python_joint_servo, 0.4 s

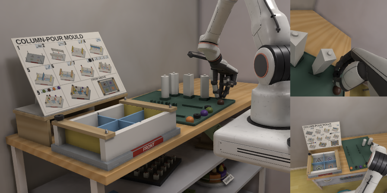R joints 39 28 109 -70 43 94, 461 -462 46, 1 -1 -100, -13 -99 0, 20, tips 21 45 177, 34 86 178, 9 85 177, -14 57 87, -30 57 78. Torso joints 572. Base. Camera -218 1007 426, 60 -77 -23, -79 -61 -4
arm.servo_j([0.689, 0.485, 1.896, -1.214, 0.747, 1.636])
arm.gripper.move(0.020)
arm.move_thumb(0.021, 0.045, 0.177)
arm.move_index(0.034, 0.086, 0.178)
arm.move_middle(0.009, 0.085, 0.177)
arm.move_ring(-0.014, 0.057, 0.087)
arm.move_little(-0.030, 0.057, 0.078)
torso.move(0.572)
base.move(0.000, 0.000, 0.000)

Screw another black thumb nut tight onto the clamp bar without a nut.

arm.servo_j([0.666, 0.354, 1.911, -1.117, 0.806, 1.450])
arm.gripper.move(0.005)
arm.move_thumb(0.024, 0.072, 0.168)
arm.move_index(0.031, 0.072, 0.173)
arm.move_middle(0.008, 0.073, 0.172)
arm.move_ring(-0.014, 0.058, 0.082)
arm.move_little(-0.030, 0.058, 0.074)
